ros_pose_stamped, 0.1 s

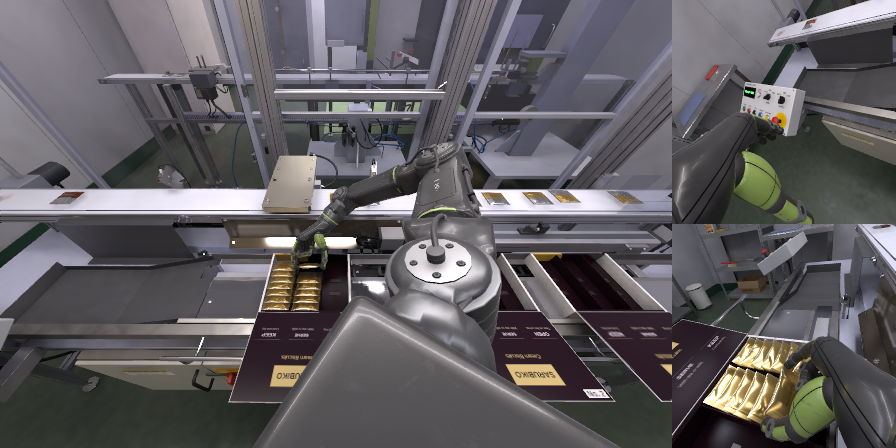R 348 -341 68, -39 59 -71, 83 56 0, 44, tips 15 7 124, 15 89 125, 6 43 69, -10 41 61, -21 40 55. L 450 253 360, 0 0 -100, -100 0 0, 96, tips 15 12 123, 21 -106 124, 4 -106 125, -13 -107 122, -28 -104 102. Base. Head -56 45. Camera 67 -68 625, 40 -59 -71, -83 -56 0
right_pose: {position: {x: 0.3478, y: -0.3413, z: 0.0682}, orientation: {x: -0.435, y: -0.816, z: -0.181, w: 0.335}}
right_gripper: {position: 0.0443}
right_thumb: {thumb_x: 0.0149, thumb_y: 0.0069, thumb_z: 0.1242}
right_index: {index_x: 0.0147, index_y: 0.0889, index_z: 0.1251}
right_middle: {middle_x: 0.0063, middle_y: 0.0434, middle_z: 0.0688}
right_ring: {ring_x: -0.0100, ring_y: 0.0410, ring_z: 0.0612}
right_little: {little_x: -0.0210, little_y: 0.0403, little_z: 0.0553}
left_pose: {position: {x: 0.4499, y: 0.2528, z: 0.3597}, orientation: {x: 0.707, y: -0.707, z: -0.001, w: 0.001}}
left_gripper: {position: 0.0960}
left_thumb: {thumb_x: 0.0151, thumb_y: 0.0120, thumb_z: 0.1231}
left_index: {index_x: 0.0211, index_y: -0.1057, index_z: 0.1242}
left_middle: {middle_x: 0.0040, middle_y: -0.1062, middle_z: 0.1253}
left_ring: {ring_x: -0.0125, ring_y: -0.1069, ring_z: 0.1215}
left_little: {little_x: -0.0281, little_y: -0.1044, little_z: 0.1022}
base: {forward: 0.0000, left: 0.0000, turn_left: 0.000}
head: {pan: -0.976, tilt: 0.785}

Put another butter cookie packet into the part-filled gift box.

right_pose: {position: {x: 0.3474, y: -0.3417, z: 0.0579}, orientation: {x: -0.436, y: -0.815, z: -0.181, w: 0.335}}
right_gripper: {position: 0.0294}
right_thumb: {thumb_x: 0.0151, thumb_y: 0.0117, thumb_z: 0.1243}
right_index: {index_x: 0.0149, index_y: 0.0844, index_z: 0.1252}
right_middle: {middle_x: 0.0063, middle_y: 0.0434, middle_z: 0.0687}
right_ring: {ring_x: -0.0101, ring_y: 0.0404, ring_z: 0.0617}
right_little: {little_x: -0.0206, little_y: 0.0402, little_z: 0.0553}
left_pose: {position: {x: 0.4499, y: 0.2528, z: 0.3598}, orientation: {x: 0.707, y: -0.707, z: 0.000, w: 0.001}}
base: {forward: 0.0001, left: 0.0000, turn_left: 0.000}
head: {pan: -0.973, tilt: 0.785}
